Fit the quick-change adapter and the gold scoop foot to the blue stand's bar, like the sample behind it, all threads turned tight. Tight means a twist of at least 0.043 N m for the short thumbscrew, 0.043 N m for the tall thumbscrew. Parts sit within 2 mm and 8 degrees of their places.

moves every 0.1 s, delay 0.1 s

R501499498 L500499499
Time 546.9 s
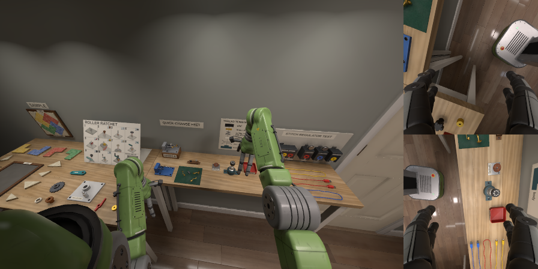C536 R546631368493600506519496598126t518426647i518574647m482574647r482426647e547590290 L432666336506599509521507402126t518574647i518426647m482426647r482574647e449633262

R506499500501499497500 L495498500501503503500
R515500502504497494500 L487498502502507508500e500498500
R526501506506494488500 L477496506503513514500e500498502
R537501510508491483500 L467494511504519520500e499499503
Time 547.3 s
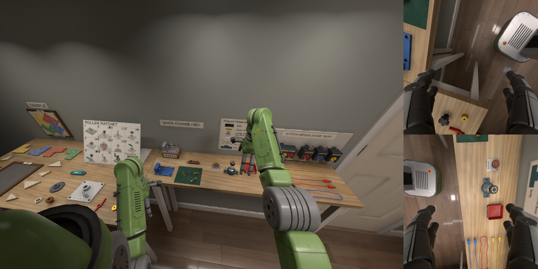C536 R550632369499600509516491598126t518426647i518574647m482574647r482426647e548591290 L428666337500599510514510401126t518574647i518426647m482426647r482574647e449633262

R548498516509487476500 L456489518504525527500e499501506
R557494520510485470500 L447482526504529533500
R560486521509483467500 L445472531502531538500
R558480520508483465500 L448464533501531540500
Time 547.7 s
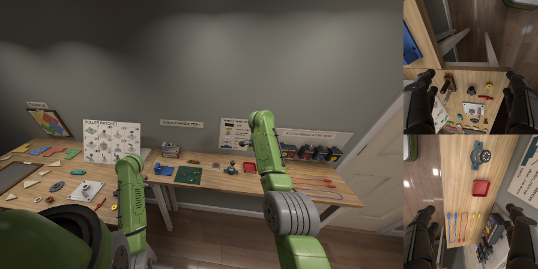C536 R571629377530592524492478597126t518426647i518574647m482574647r482426647e548594289 L408659346468592521473512405126t518574647i518426647m482426647r482574647e449632265

R554472519507483464500e501512494 L454456535499530542500e500504504
R548467517505483463500 L460450535498529543500
R542461515503484463500 L468443535497527544500
R535460513502485463500e500508498 L475438534496524545500e499509509
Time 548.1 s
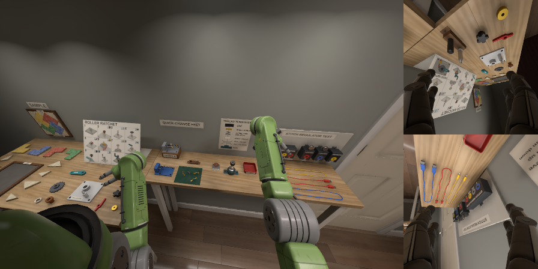C536 R593618386562566542458484589126t518426647i518574647m482574647r482426647e549599287 L389641362434564541436482425126t518574647i518426647m482426647r482574647e448634268

R528457512501485462500 L484434532494521546500
R521455511499486462500 L492431530493519548500
R513453509498487462500 L501429527493516548500
R507454508497488462500 L510430524493514549500
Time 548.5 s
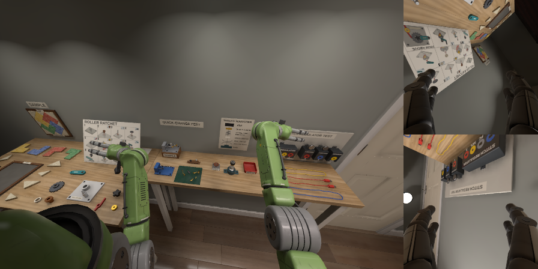C536 R604598392578529556439512578126t518426647i518574647m482574647r482426647e550603283 L382612376421520558445435448126t518574647i518426647m482426647r482574647e447635272

R499456506496488461500 L519432520492511550500
R493458505495489461500 L526435517492508550500
R486461504494490461500 L534439515492506551500
R481464503494491462500 L540445513492504551500
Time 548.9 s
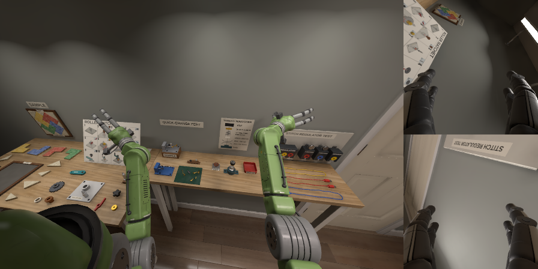C536 R603580396573492568444550566126t518426647i518574647m482574647r482426647e550608280 L390584385432476569495407463126t518574647i518426647m482426647r482574647e447635275

R476468502494492461500 L546453512492501551500
R472473501493493461500 L549461511492499550500
R467479501492493462500 L552470510491497550500
R464484499492494462500 L552478509491496550500
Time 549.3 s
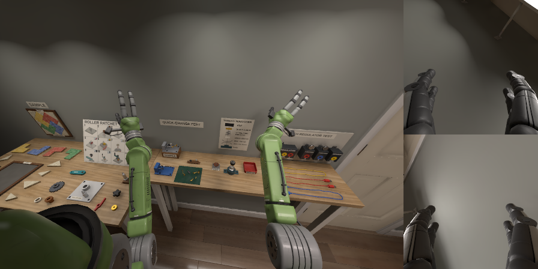C536 R592567397553465577474580554126t518426647i518574647m482574647r482426647e551613277 L410565391461446575558423475126t518574647i518426647m482426647r482574647e447636277

R462490498492494461500 L552488509491494550500
R460496498492495461500 L550496511491493550500
R460503497492495461500 L551506513491494550500
R461509497491496462500 L552514513490495550500
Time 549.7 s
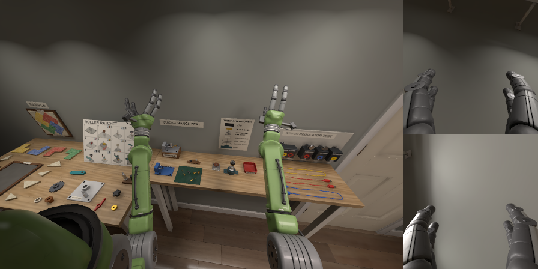C536 R575564398525454585517588543126t518426647i518574647m482574647r482426647e551618273 L431561396494441581597476489126t518574647i518426647m482426647r482574647e447637279

R462516496491497461500 L552524513490497550500
R463520494491496462500 L550531511491499550500
R464529492490495462500 L547539509491502551500
R466533490489495462500 L544545505491504550500
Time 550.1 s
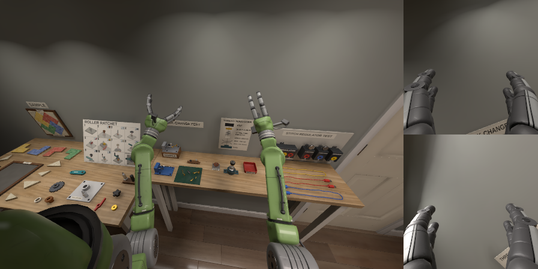C536 R559571397497460591560572534126t518426647i518574647m482574647r482426647e551624268 L453572402527460588590544493126t518574647i518426647m482426647r482574647e447638282

R467540488489494462500 L540550500492506550500
R469543485489492463500 L535553495493509550500
R472549481489491463500 L531555490494513550500
R475552477489490463500 L527556484495517548500
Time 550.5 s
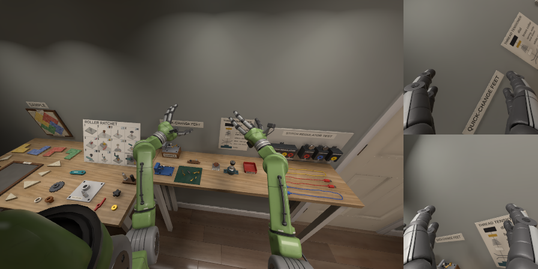C536 R545589392473483595587537532126t518426647i518574647m482574647r482426647e551629263 L469594402551498586539590480126t518574647i518426647m482426647r482574647e447638283

R479555472489488463500 L521555478497520546500
R482556468489487464500 L516552474499523545500
R486557462488485465500 L510549470500526544500
R489556458488484466500 L505546467501528542500
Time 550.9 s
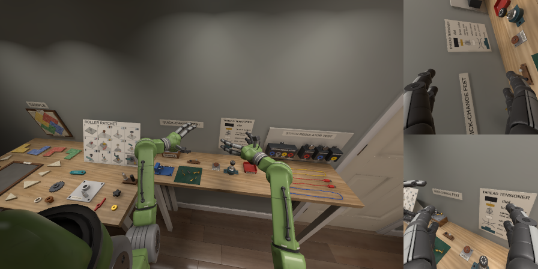C536 R536613380458515589590495543126t518426647i518574647m482574647r482426647e551632255 L478618392561538569469592477126t518574647i518426647m482426647r482574647e448637285

R493555454489483466500 L498542466502530540500
R497553450489481467500 L493537466503533539500
R502549447489480469500 L488532469505535537500
R506547445489479469500 L483529472506536536500
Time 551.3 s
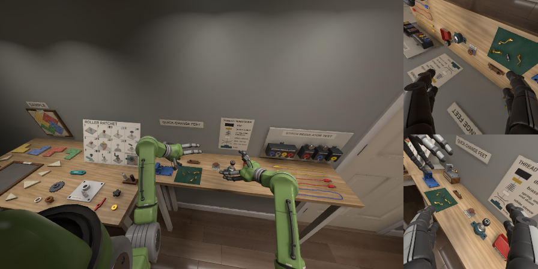C536 R534636361454549574567465566126t518426647i518574647m482574647r482426647e550635246 L476636378556569546420560506126t518574647i518426647m482426647r482574647e448636286

R508541447490480472500 L480523478506533532500
R510533453491482477500 L480516484505528527500
R510523463492485482500 L483511489504523521500
R508516472494488486500 L487507493503517515500
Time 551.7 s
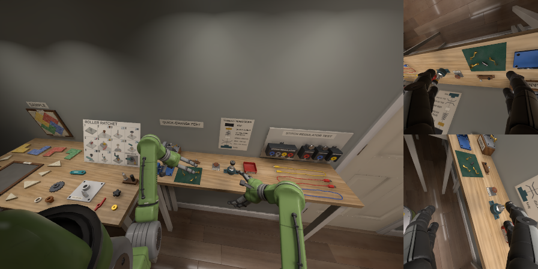C536 R538653341460574554532456584126t518426647i518574647m482574647r482426647e548635237 L468645370539586532415521548126t518574647i518426647m482426647r482574647e449634287

R505509483496493492500 L492504497502510509500
R502504492498497497500 L497501498501504504500
R500501497499499499500
hold
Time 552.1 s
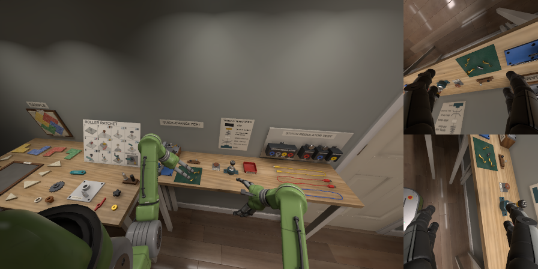C536 R540656335463580548521457588126t518426647i518574647m482574647r482426647e548635235 L465647369533590529420511559126t518574647i518426647m482426647r482574647e449634287

hold
R500499499
hold
R500498498 L500499498
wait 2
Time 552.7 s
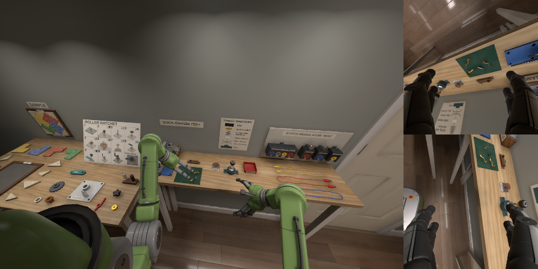C536 R539656334463580547520457588126t518426647i518574647m482574647r482426647e548635235 L465647369533590529420511559126t518574647i518426647m482426647r482574647e449634287

hold
B502503501
B506511505
B511523511
B517535516
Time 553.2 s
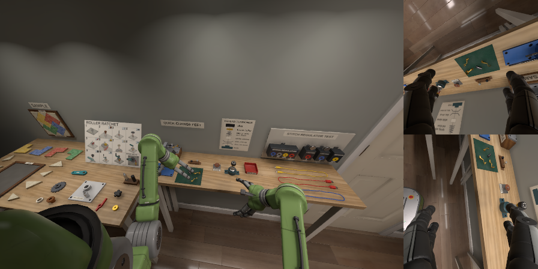C536 R539656335463580548521457588126t518426647i518574647m482574647r482426647e547635235 L464646370533590530420510559126t518574647i518426647m482426647r482574647e448634288

B522545520
B526553524
B528558527
B529560527
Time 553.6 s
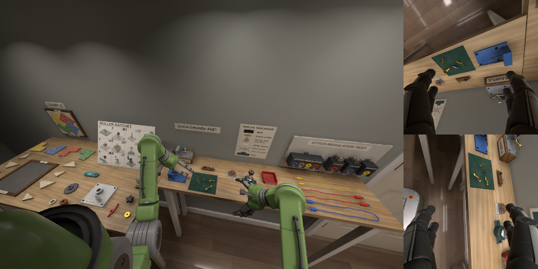C536 R539656335463580547520457588126t518426647i518574647m482574647r482426647e550635232 L464647369533590529420511558126t518574647i518426647m482426647r482574647e451634285

B529560527
B528557526
B525552525
B522545521
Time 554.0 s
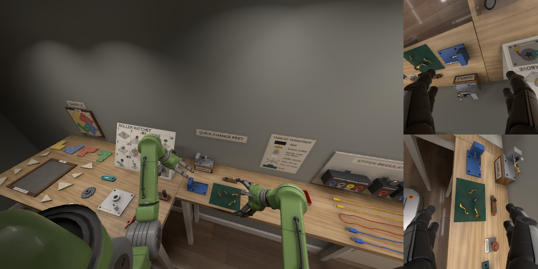C536 R540656334463580547520457588126t518426647i518574647m482574647r482426647e550635231 L465647368533590529420511559126t518574647i518426647m482426647r482574647e452634284

L502498497500500501500 B518536517
B512525511
B506513506
hold
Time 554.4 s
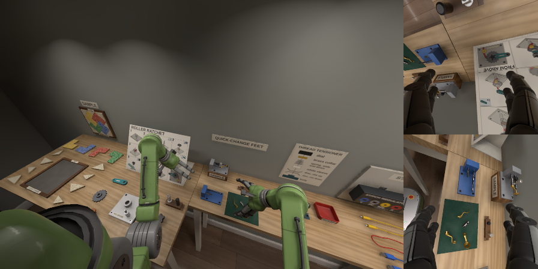C536 R540656333464580547520458588126t518426647i518574647m482574647r482426647e550635232 L466648368533590529420511559126t518574647i518426647m482426647r482574647e452634284

hold
hold
hold
hold
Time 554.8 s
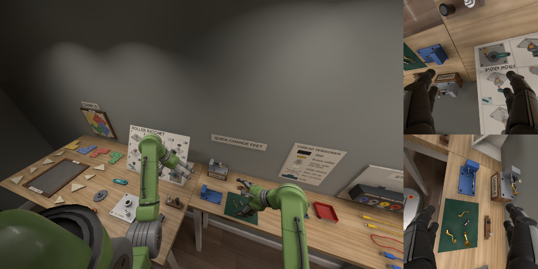C536 R539656335463580548521457588126t518426647i518574647m482574647r482426647e547635236 L465647369532590529420510559126t518574647i518426647m482426647r482574647e448634288

hold
hold
hold
hold
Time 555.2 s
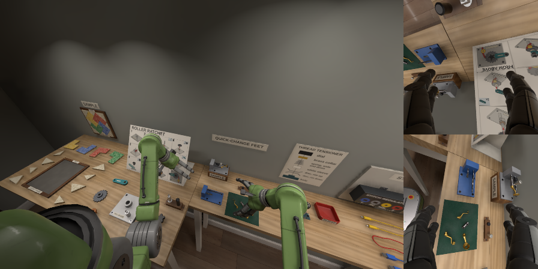C536 R540656334463580547520457588126t518426647i518574647m482574647r482426647e548635234 L465647369533590529420511559126t518574647i518426647m482426647r482574647e450634286

hold
hold
hold
hold
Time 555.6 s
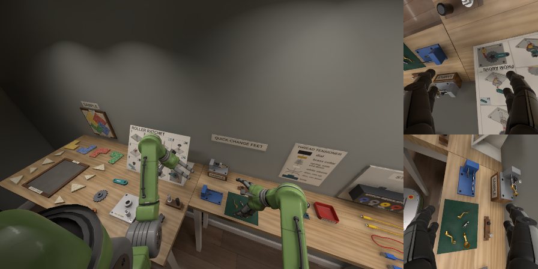C536 R539656334463580547520457588126t518426647i518574647m482574647r482426647e547635235 L465647369533590529420510559126t518574647i518426647m482426647r482574647e449634287

hold
hold
hold
hold
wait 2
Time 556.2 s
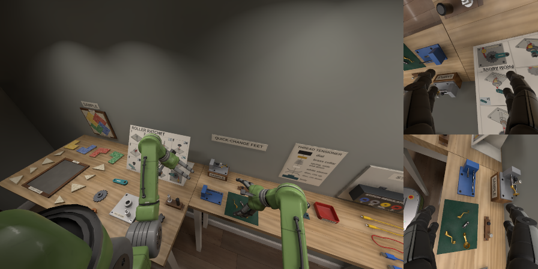C536 R539656334463580547520457588126t518426647i518574647m482574647r482426647e548635235 L465647369533590529420510559126t518574647i518426647m482426647r482574647e449634287

R501500499499501499500t500503500i500497500m500497500r500503500 Lt500497500i500503500m500503500r500497500
R501501499497502499500t500509500i500491500m500491500r500509500 Lt500491500i500509500m500509500r500491500
R502503500496503498500t500512500i500488500m500488500r500512500 Lt500488500i500512500m500512500r500488500
R503504500495504497500t500510500i500489500m500489500r500511500 Lt500489500i500511500m500511500r500489500
R504504500494505496500t500508500i500489500m500489500r500511500 Lt500492500i500511500m500511500r500489500
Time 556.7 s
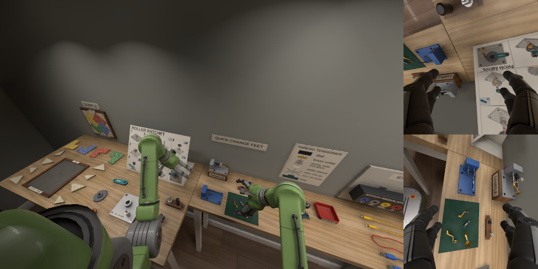C536 R540657335466582545522460589115t518434647i518565647m482565647r482435647e548634236 L465647369533590529420510559115t518566647i518434647m482434647r482566647e449634287

R504505500492506496500t500506500i500489500m500489500r500511500 Lt500494500i500511500m500511500r500489500
R504506500491507495500t500505500i500489500m500489500r500511500 Lt500495500i500511500m500511500r500489500
R505507501489508494500t500506500i500489500m500489500r500511500 Lt500495500i500511500m500511500r500489500
R505508501488509493500t500507499i500489496m500489496r500511496 Lt500494500i500511500m500511500r500489500
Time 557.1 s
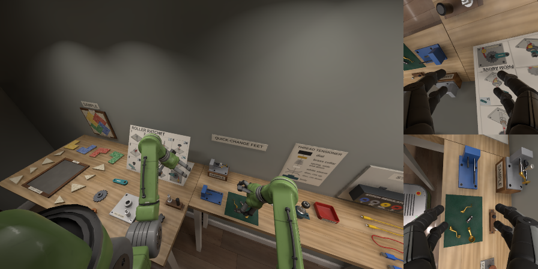C536 R542659335474589539527468591092t518444647i518552647m482552647r482448647e548632239 L465647369533590529420510559093t518556647i518447647m482447647r482553647e449634287

R506508501487510493500t500508500i500489492m500489492r500511492 Lt500492500i500511500m500511500r500489500
R506509501487511492500t500508499i500488486m500488486r500512486 Lt500491500i500511500m500511500r500488500
R507509502486511492500t500509496i500488487m500488487r500512487 Lt500491500i500512500m500512500r500488500
R506509502486511492500t500509493i500489491m500489491r500511491 Lt500491500i500512500m500512500r500488500
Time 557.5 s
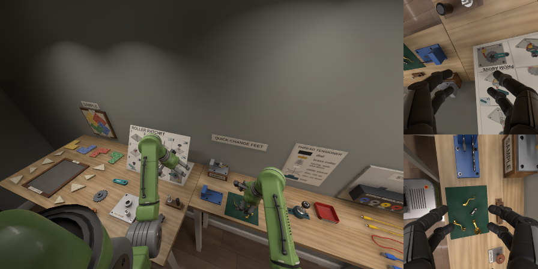C536 R544663335488596524538482591069t518452647i518537640m482537640r482463639e547628247 L465647369533590529420510559072t518548647i518460647m482460647r482540647e449634287

R506509502486511492500t500509490i500490496m500490496r500510496 Lt500492500i500512500m500512500r500488500
R506509502486511492500t500512488i500491499m500491499r500509499 Lt500489500i500513500m500513500r500487500
R506509502486510492500t500511491i500488500m500488500r500512500 Lt500488500i500513500m500513500r500487500
R506509502486510493500t500509495i500495500m500495500r500505500 Lt500488500i500513500m500513500r500487500
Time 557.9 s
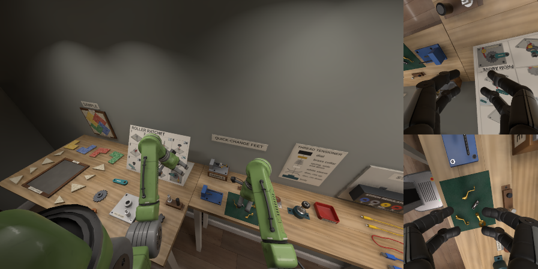C536 R547668336501600504551495586043t518465636i518525631m482525631r482475631e546622258 L465647369533590529420510559047t518537647i518474647m482474647r482526647e449634287

R506508502487510493500t500506498i500495500m500495500r500505500 Lt500487500i500506500m500506500r500494500
R505507502488509493500t500505500i500497500m500497500r500503500 Lt500487499i500505499m500505499r500495499
R504507502489508493500t500506500 Lt500493499
R504506501490508494500t500507500i500498500m500498500r500502500 Lt500492497i500516494m500516494r500484494
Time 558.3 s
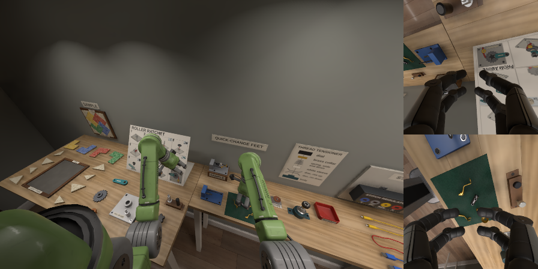C536 R550671337511598484562506578026t518475631i518518631m482518631r482482631e544615269 L465647369533590529420510559020t518521647i518484647m482484647r482515647e449634287

R503504501492507495500t500506500 Lt500498500i500501500m500501500r500499500
R503504501494505497500t500505500 Lt500497501i500499501m500499501
R503503500495504497500t500503498i500494497m500494497r500506497e500497516
R503502500496504498500t500502500i500499500m500499500r500501500 Lt500492497i500512495m500512495r500488495
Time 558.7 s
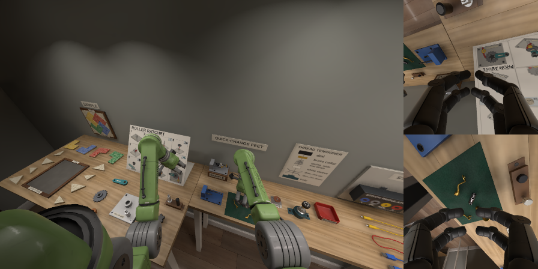C536 R551674337516594470570511571017t518482631i518516631m482516631r482484631e544610278 L465647368533590529420510559009t518515646i518490645m482490645r482510645e449634286

R501502499497503498500t500501500e500501510 Lt500499500i500499500m500499500r500501500e500499502
R501500499 Li500497501
hold
R501499499500500500500i500501500m500501500r500499500
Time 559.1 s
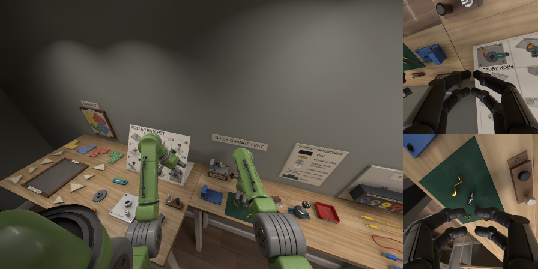C536 R552674337517592465573512567014t518484631i518514631m482514631r482486631e543609282 L465646368533590529420510559005t518512646i518491645m482490645r482510645e449633286

hold
Lr500501501
R500500499
R500506498
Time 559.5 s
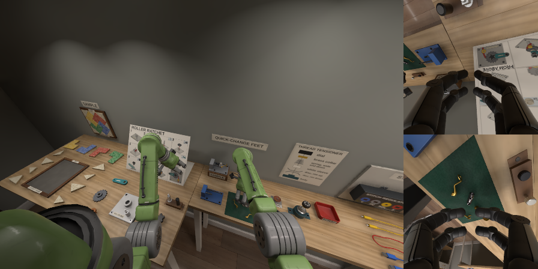C536 R552674338517592465573512567014t518485631i518515631m482515631r482485631e543609282 L465646368533590529420510559010t518513646i518487647m482487646r482513646e449633286

R500512498500501500500
R500516497
R500516497
R501513495
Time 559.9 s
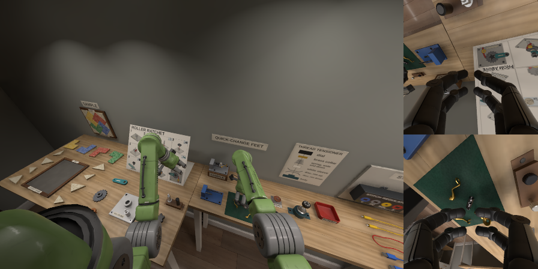C536 R552678337517592464574512566014t518485631i518515631m482515631r482485631e543611283 L465646368533590529420510559010t518513647i518487647m482487646r482513647e449633286

R502510495
R502506496
hold
hold
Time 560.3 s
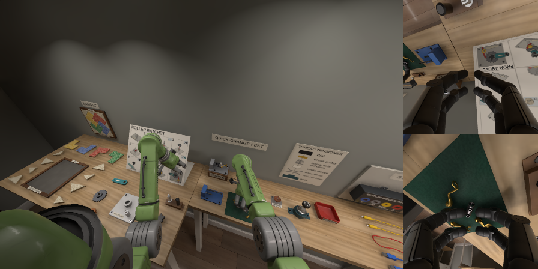C536 R552683336517592464574512566014t518485631i518515630m482515631r482485631e544615282 L465646368533590529420510559010t518513647i518487647m482487646r482513647e449633286

Rt500503500i500498500m500497500r500503500
Rt500505500i500495500m500495500r500505500
Rt500505500
Rt500504500i500495500m500495500r500505500
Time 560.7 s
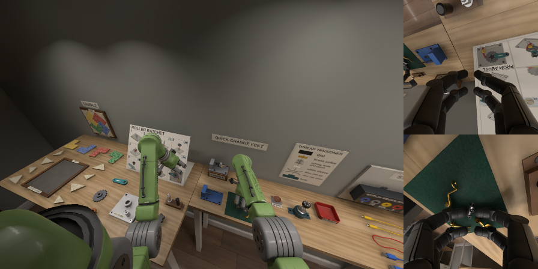C536 R552683336517592464574512566008t518488631i518513630m482512631r482488631e544615282 L465646368533590529420510559010t518513647i518487647m482487646r482513647e449633286

Rt500499500i500501500m500495500r500505500
Ri500501500m500495500r500505500
Rm500495500r500505500
Rt500503498i500496498m500498498r500502498
